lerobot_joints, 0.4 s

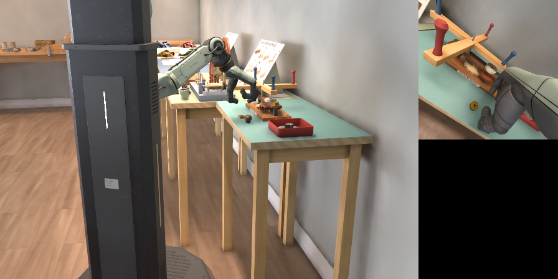R joints 38 -6 126 -16 -86 24, 394 -296 862, 1 0 -100, 41 -91 0, 21, tips 22 28 129, 22 84 130, 8 52 90, -13 48 80. Torso joints 650. Base. Camera -1243 -601 1216, 92 25 -29, 26 -97 -1
{"j1.pos": 38.2, "j2.pos": -5.9, "j3.pos": 125.6, "j4.pos": -16.0, "j5.pos": -85.8, "j6.pos": 23.9, "grip.pos": 18, "thumb_x.pos": 22.1, "thumb_y.pos": 28.4, "thumb_z.pos": 128.8, "index_x.pos": 22.5, "index_y.pos": 84.5, "index_z.pos": 130.4, "middle_x.pos": 8.0, "middle_y.pos": 52.5, "middle_z.pos": 89.7, "ring_x.pos": -13.3, "ring_y.pos": 48.5, "ring_z.pos": 79.8, "t1.pos": 649.5, "forward.pos": 0.0, "left.pos": 0.0, "turn_left.pos": 0.0}

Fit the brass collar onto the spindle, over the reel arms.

{"j1.pos": 38.0, "j2.pos": -6.7, "j3.pos": 124.6, "j4.pos": -16.4, "j5.pos": -84.2, "j6.pos": 24.3, "grip.pos": 18, "thumb_x.pos": 22.3, "thumb_y.pos": 28.3, "thumb_z.pos": 128.7, "index_x.pos": 22.3, "index_y.pos": 84.2, "index_z.pos": 130.9, "middle_x.pos": 8.0, "middle_y.pos": 52.5, "middle_z.pos": 88.7, "ring_x.pos": -13.3, "ring_y.pos": 48.5, "ring_z.pos": 78.8, "t1.pos": 649.5, "forward.pos": 0.1, "left.pos": 0.0, "turn_left.pos": 0.0}
